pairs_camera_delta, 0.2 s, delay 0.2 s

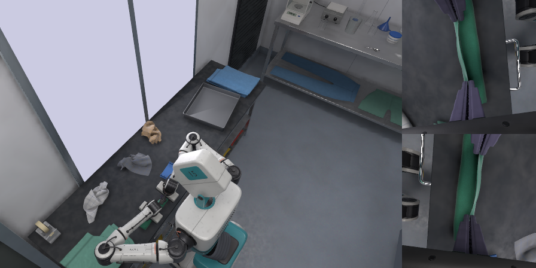R -235 394 1722, -30 46 84, -78 -62 5, 2. L -316 490 1639, -31 46 83, 78 62 -5, 2. Base. Camera 1639, 6 -62 -78

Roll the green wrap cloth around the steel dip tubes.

R: position x=-4 y=-5 z=-1 rotation rx=-1.8 ry=+1.9 rz=-1.7 grip=+29 | L: position x=-4 y=-5 z=-2 rotation rx=-1.7 ry=+1.9 rz=-1.7 grip=+29 | base forward=+0 left=+0 turn_left=+0.0
